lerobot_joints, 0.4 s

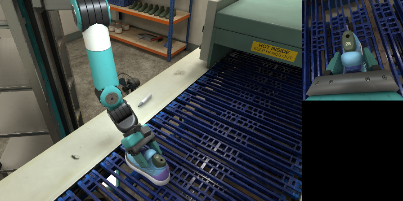R joints 71 99 71 -20 -33 -27, 484 -601 68, 49 -55 -68, -75 -67 0, 57. Torso joints 930. Camera 426 -1088 688, 10 79 -61, 99 -12 1
{"j1.pos": 71.4, "j2.pos": 98.7, "j3.pos": 71.4, "j4.pos": -20.2, "j5.pos": -33.1, "j6.pos": -27.5, "grip.pos": 60, "t1.pos": 929.7}

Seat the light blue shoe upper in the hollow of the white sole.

{"j1.pos": 72.2, "j2.pos": 100.8, "j3.pos": 70.3, "j4.pos": -22.3, "j5.pos": -36.3, "j6.pos": -29.8, "grip.pos": 41, "t1.pos": 929.8}
